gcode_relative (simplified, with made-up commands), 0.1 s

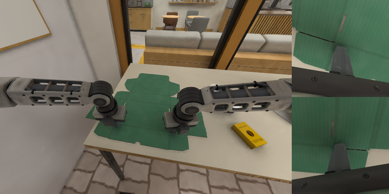R 376 -90 23, 13 3 -99, 20 -98 -1, 0. L 385 161 22, 14 0 -99, 0 -100 0, 0. Base. Head 5 43. Camera 123 7 443, 73 6 -68, 9 -100 0

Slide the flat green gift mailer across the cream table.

T1 G91 G1 X6.1 Y-15.8 Z10.6 A0.1 B0.9 C-1.8 S0.0
T2 G91 G1 X8.6 Y14.4 Z8.9 A-0.4 B0.8 C-0.5 S0.0
